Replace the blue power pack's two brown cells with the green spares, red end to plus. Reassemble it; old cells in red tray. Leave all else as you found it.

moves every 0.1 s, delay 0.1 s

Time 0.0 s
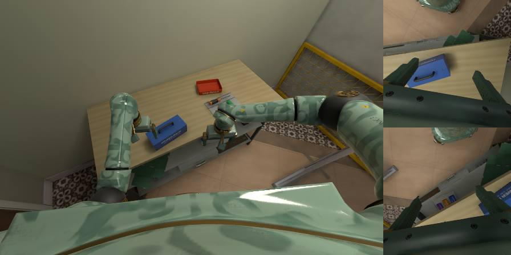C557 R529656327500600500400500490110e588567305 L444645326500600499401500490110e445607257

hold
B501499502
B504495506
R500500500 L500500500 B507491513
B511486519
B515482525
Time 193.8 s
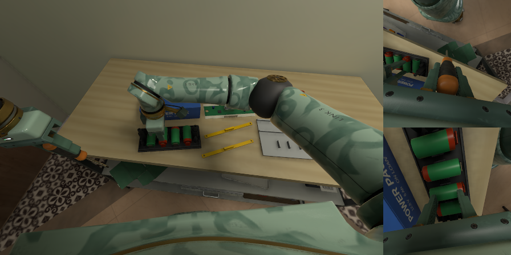C557 R471619318500600500508500400040e543560309 L423586286520598501402520497028e362541234

R500505500
R500508499
R500511499
R500512500
R500515500
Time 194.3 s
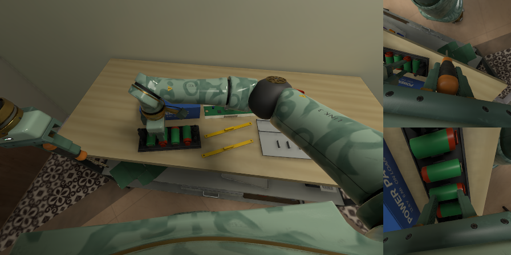C557 R471620319500600500508500400040e543561309 L423586286520598501402520497028e362541234

hold
hold
R500505499
R503493500
R514479502501498500500
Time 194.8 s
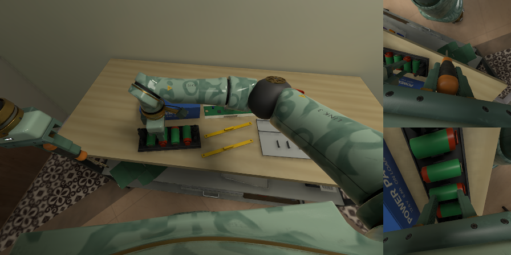C557 R471620318500600500508500400040e543560309 L423586286520598501402520497028e362541234

R527468504501497500500
R541471506500496500500
R549479509499495500500
R555487510499495500500
R558494510500495500500
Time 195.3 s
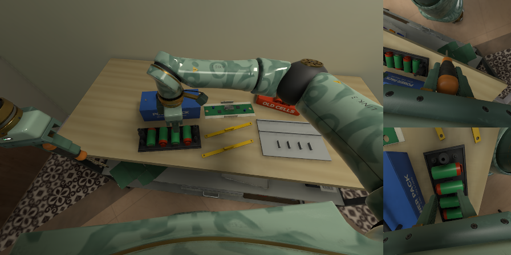C557 R488607321500600501514501401040e560552313 L423586286521598501402521497028e362541233

R558498509500495500500
R558500509499495499500
R559500510499494499500
R558500510500494499500
R555500510500495499500
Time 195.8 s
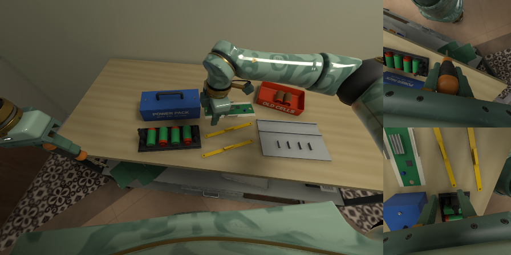C557 R520606327499600500524500403040e590549307 L423586286521598501402521497028e362541233

R550501508499496499500
R538500506500496500500
R524500504
R511500502
hold
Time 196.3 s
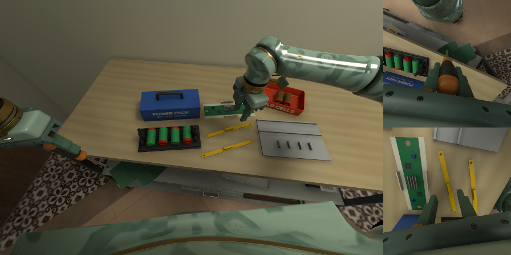C557 R543606331499600500532500405040e607546298 L423586286520598501402520497028e362541234

hold
R497508498500500499482
R493518497
R489528496
R487534495
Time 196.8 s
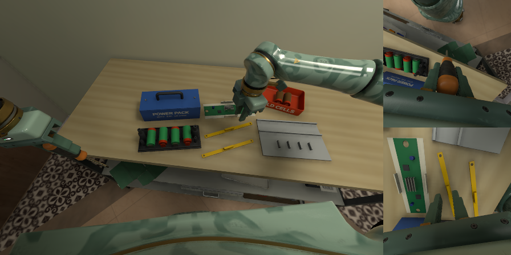C557 R542612331500600500532500405022e605550299 L423586286520598501402520497028e362541234

R488533495
R490527496
R495520498
R499514499
R500507499
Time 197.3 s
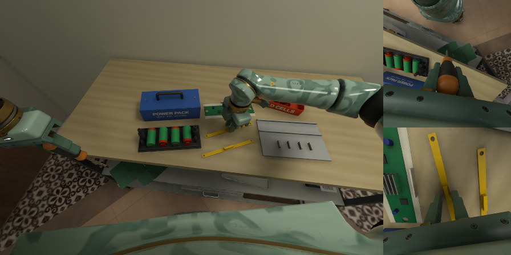C557 R537627329501600500532500405022e601558299 L423586286520598501402520497028e362541233

R500502499
hold
hold
R500499500500500500478
hold
hold
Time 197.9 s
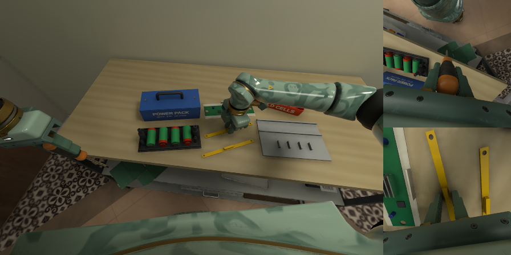C557 R537628329500600500532500405007e600558299 L423586286520598501402520497028e362541233

hold
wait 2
R501490499
R500478499
R499465500
R496455500
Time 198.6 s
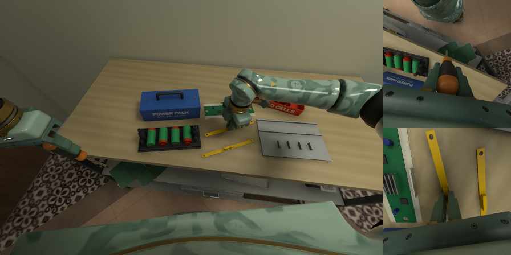C557 R537621329500600500532500405007e602554300 L423586286520598501402520497028e362541234

R488455498499501500500
R476462497499503500500
R461478497500505500500
R450493497500506500500
R444499496500506500500
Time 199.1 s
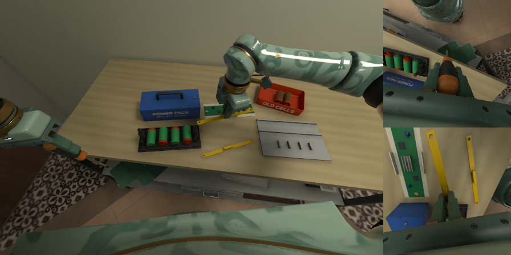C557 R526603328500600500528500404007e594547306 L423586286520598501402520497028e362541234

R443500496500506501500
R444500496501507501500
R443500495501507501500
R442499496500506501500
R445501496500506501500
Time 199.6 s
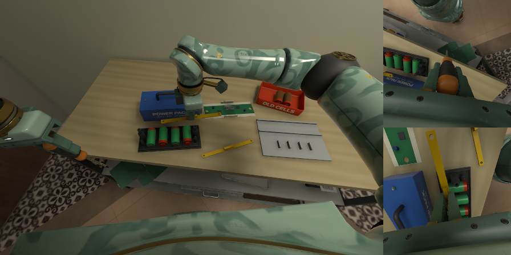C557 R495603326501600500516500401007e566550313 L423586286520598501402520497028e362541234

R460510497501505501500
R477519498501503501500
R491521500
R498518501
R500511500
